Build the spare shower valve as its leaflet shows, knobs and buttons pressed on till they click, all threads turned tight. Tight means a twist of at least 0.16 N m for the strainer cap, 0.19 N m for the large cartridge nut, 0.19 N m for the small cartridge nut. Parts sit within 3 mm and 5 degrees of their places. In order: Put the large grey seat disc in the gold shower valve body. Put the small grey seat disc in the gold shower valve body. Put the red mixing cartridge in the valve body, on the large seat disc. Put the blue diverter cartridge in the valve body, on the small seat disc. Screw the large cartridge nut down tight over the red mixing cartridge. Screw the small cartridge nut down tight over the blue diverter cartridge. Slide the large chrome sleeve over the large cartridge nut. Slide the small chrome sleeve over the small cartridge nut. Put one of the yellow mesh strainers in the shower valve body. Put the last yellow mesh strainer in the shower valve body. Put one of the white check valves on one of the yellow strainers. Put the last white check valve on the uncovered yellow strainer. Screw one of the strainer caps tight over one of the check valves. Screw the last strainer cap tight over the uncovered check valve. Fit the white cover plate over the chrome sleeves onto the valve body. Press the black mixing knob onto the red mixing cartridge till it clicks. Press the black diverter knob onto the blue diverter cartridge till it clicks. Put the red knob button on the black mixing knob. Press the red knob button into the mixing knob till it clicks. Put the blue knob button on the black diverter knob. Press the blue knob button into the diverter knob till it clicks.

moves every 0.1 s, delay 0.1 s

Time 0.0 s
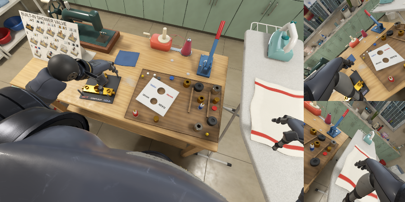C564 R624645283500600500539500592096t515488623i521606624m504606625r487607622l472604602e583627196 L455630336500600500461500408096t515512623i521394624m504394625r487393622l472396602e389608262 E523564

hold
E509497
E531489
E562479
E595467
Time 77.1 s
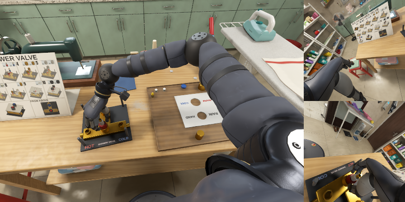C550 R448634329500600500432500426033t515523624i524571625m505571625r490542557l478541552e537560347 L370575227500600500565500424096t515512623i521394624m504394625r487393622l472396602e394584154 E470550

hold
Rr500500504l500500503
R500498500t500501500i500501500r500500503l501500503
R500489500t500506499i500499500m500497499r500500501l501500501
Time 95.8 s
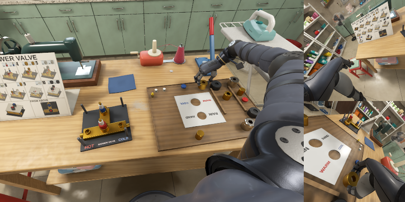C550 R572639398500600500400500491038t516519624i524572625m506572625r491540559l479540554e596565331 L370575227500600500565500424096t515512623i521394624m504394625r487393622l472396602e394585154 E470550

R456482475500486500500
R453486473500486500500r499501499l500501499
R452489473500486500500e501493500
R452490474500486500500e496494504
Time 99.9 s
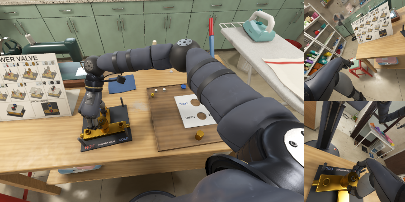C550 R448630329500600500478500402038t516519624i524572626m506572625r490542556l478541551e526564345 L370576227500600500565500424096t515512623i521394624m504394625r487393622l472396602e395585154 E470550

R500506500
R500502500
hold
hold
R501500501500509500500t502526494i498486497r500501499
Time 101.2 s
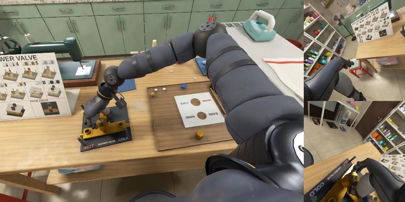C550 R448632329500600500410500457038t515519624i524572625m506572625r490543556l478541551e541551348 L370575227500600500565500424096t515512623i521394624m504394625r487393622l472396602e394585154 E470550

R500500500500513500500
R500500500500513500500
R500500501500513500500
R500500501500513500500e482473490
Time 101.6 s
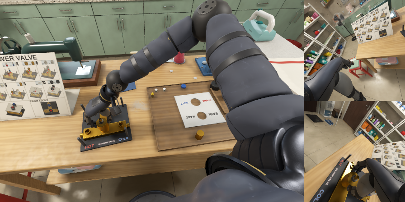C550 R448632329500600500402500478038t515519624i524572625m506572625r490543556l478541551e536539345 L370575227500600500565500424096t515512623i521394624m504394625r487393622l472396602e394584154 E470550

R501500500500512500500
R501501499499516499500
R501501499499526499500t505526493
R501501500500534500500
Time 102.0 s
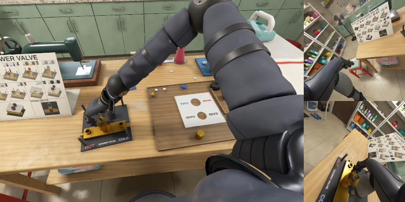C550 R449632329500600500400500498038t514519624i524571625m506572625r490543556l478541551e535535344 L370576227500600500565500424096t515512623i521394624m504394625r487393622l472396602e395585154 E470550

R500501501501540501500
R500500500500546500500e486526501
R499500500500551500500
R499501500500552500500e463517494
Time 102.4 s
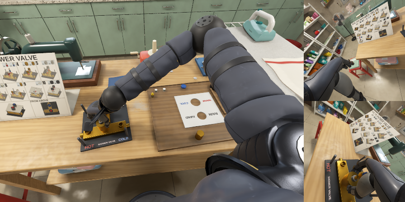C550 R448632329500600500416500554038t516519624i524572625m506572625r490543556l478541551e536550347 L370575227500600500565500424096t515512623i521394624m504394625r487393622l472396602e394585154 E470550

R499500500500552500500
R499500500500552499500e457513488
R499500500500551499500
R499500500500551499500e460512483
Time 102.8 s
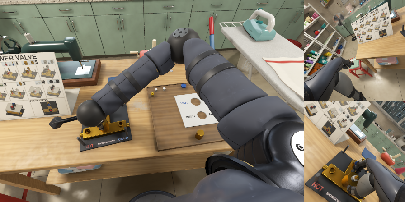C550 R448631329499600499477500597038t515518624i524571625m506571625r490543556l478541551e520557344 L370574227500600500565500424096t515512623i521394624m504394625r487393622l472396602e394584155 E470550

R499500500500552499500
R500500500500552499500e471512484
R500500500499551499500e472500484
R499500501499551499500e475497485
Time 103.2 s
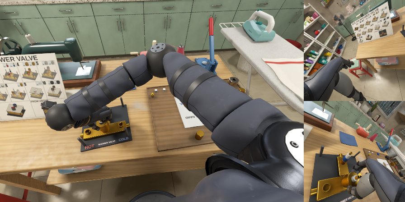C550 R448632330499600500551500586038t515518624i524571625m506572625r490543556l478541551e506563337 L370576227500600500565500424096t515512623i521394624m504394625r487393622l472396602e394585154 E470550

R499500500500540500500
R499500500500520500500
Rt507527493
R499500500499501500500
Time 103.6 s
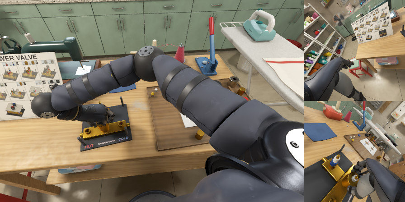C550 R448632330500600501588500548038t514519624i524571625m506572625r490543556l478541551e500563333 L370575227500600500565500424096t515512623i521394624m504394625r487393622l472396602e394584155 E470550

hold
R499500501499497500500t503514498i499493499m500493499
R499499501499491500500t499500500i500499500m500499500e500491501
R499498501499484500500t499498500i500501500m500501500e499482501
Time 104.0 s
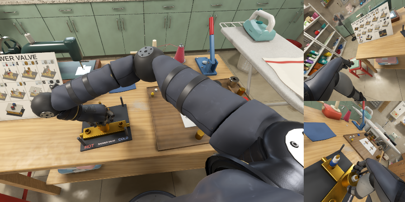C550 R448632329500600501588500548038t516519624i524571625m506572626r490543556l478541551e500563333 L370575227500600500565500424096t515512623i521394624m504394625r487393622l472396602e394584155 E470550

R499498500499478499500t499498500i500502500m500503500e502480502
R500499499499469499500t499497500i500504500m500504500
R500500499500458500500t500496500i500505500m500505500r500499502l500499501
R501500500500451500500t500498500i500504500m500504499r500498506l501498505
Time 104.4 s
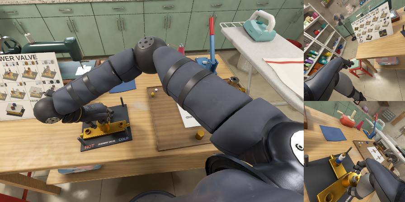C550 R448631330500600500567500574045t515516624i524574625m506576626r490543556l478541551e501556334 L370575227500600500565500424096t515512623i521394624m504394625r487393622l472396602e394584154 E470550

R501500500500449500500m500502499r500499504l500499504
R500500499499450500500t500501500i500501500r500499503l500499503
R500500499499450500500i500501500m500499500r500499505l500499504
R501499500500449500500l501499504
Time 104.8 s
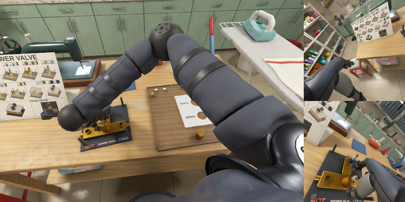C550 R448632329500600500498500600050t515514624i524578625m506579625r490541560l478540555e512550340 L370575227500600500565500424096t515512623i521394624m504394625r487393622l472396602e394585154 E470550

R501500500500449501500r500500504l501500503
R500500500500450501500e539488509
R500500500499450500500l500500501
R500499500499452500500e526482502
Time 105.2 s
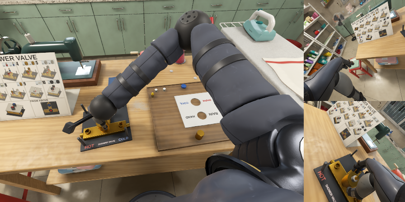C550 R448632329500600500436500577050t515514624i524578625m506579625r490540565l479539559e529545345 L370575227500600500565500424096t515512623i521394624m504394625r487393622l472396602e394585154 E470550

R501500500499455500500
R500500500499460500500e492465490
R499499502499474501500
R498498503500487501500
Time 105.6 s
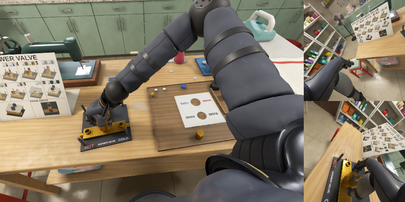C550 R448632328501600500400501510049t515514624i524578625m506578625r490540566l479539560e533534343 L370575227500600500565500424096t515512623i521394624m504394625r487393622l472396602e394585154 E470550

R500500501500492500500
R500500501500493500500e486486491
R497500502501494501500e503506503
R498500501500493501500e524529516
